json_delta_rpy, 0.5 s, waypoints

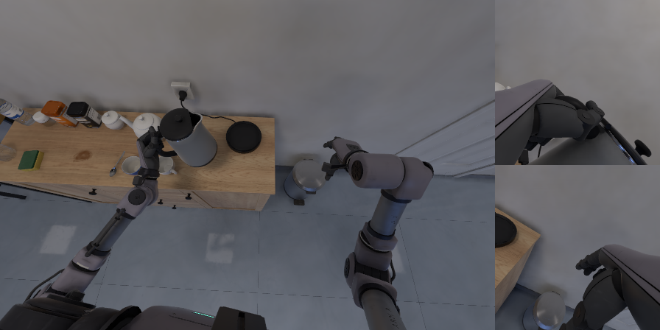R 495 -211 255, 0 0 -100, 100 0 0, 96, tips 15 -12 123, 26 105 124, 5 106 125, -16 106 122, -40 102 103. L 480 352 286, 82 -53 21, -52 -85 -13, 0, tips 53 -57 101, 21 -41 67, 5 -40 64, -11 -37 58, -27 -35 55. Base. Camera 215 10 801, 36 7 -93, 20 -98 0

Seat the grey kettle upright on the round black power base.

{"right": {"position": {"x": 0.3, "y": 1.3, "z": 0.0}}, "left": {"position": {"x": 0.8, "y": 1.1, "z": 3.3}, "rotation": {"roll": -1.4, "pitch": -0.3, "yaw": 0.0}, "thumb": {"thumb_x": -22.9, "thumb_y": -23.5, "thumb_z": -15.4}, "index": {"index_x": 1.0, "index_y": -4.0, "index_z": -15.8}, "middle": {"middle_x": 0.0, "middle_y": -8.0, "middle_z": -2.0}, "ring": {"ring_x": -1.0, "ring_y": -7.5, "ring_z": -2.0}, "little": {"little_x": -0.9, "little_y": -5.5, "little_z": -6.8}}, "base": {"forward": 17.4, "left": -91.1, "turn_left": -1.8}}
